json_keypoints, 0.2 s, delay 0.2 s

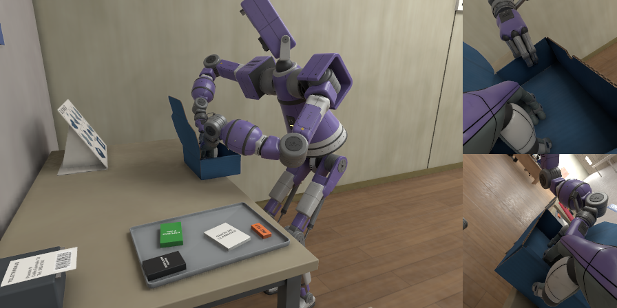R 363 -226 849, 23 9 -97, 17 98 13, 4, tips 15 41 122, 23 60 124, 6 60 124, -11 43 56. L 432 -64 817, 0 0 -100, 12 99 0, 29, tips 15 -26 124, 24 -70 125, 6 -70 125, -10 -40 65. Base. Camera 1020 978 1230, -53 -80 -29, -83 56 -1
{"right": {"points": [336.1, -236.7, 965.7, 361.4, -237.7, 847.8, 365.5, -214.6, 850.9], "thumb": [15.0, 41.2, 121.6], "index": [22.7, 59.9, 123.6], "middle": [6.4, 59.7, 124.1], "ring": [-10.8, 42.9, 55.5]}, "left": {"points": [432.2, -63.5, 936.9, 435.3, -39.0, 816.9, 429.5, -88.1, 816.9], "thumb": [15.3, -25.8, 123.6], "index": [23.6, -70.3, 124.7], "middle": [5.9, -70.1, 124.8], "ring": [-10.4, -40.0, 64.7]}, "base": [0.0, 0.0, 0.000]}

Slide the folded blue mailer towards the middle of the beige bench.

{"right": {"points": [337.5, -236.7, 949.6, 362.5, -236.4, 831.8, 366.0, -216.9, 834.3], "thumb": [18.0, 63.0, 111.6], "index": [21.7, 52.4, 121.2], "middle": [5.7, 46.4, 117.9], "ring": [-10.8, 42.9, 55.4]}, "left": {"points": [432.8, -62.1, 929.3, 435.3, -35.3, 809.3, 429.0, -88.7, 809.3], "thumb": [15.5, -22.6, 124.5], "index": [23.6, -71.1, 124.9], "middle": [6.0, -71.7, 125.6], "ring": [-10.4, -40.0, 64.9]}, "base": [-0.1, 0.1, 0.000]}
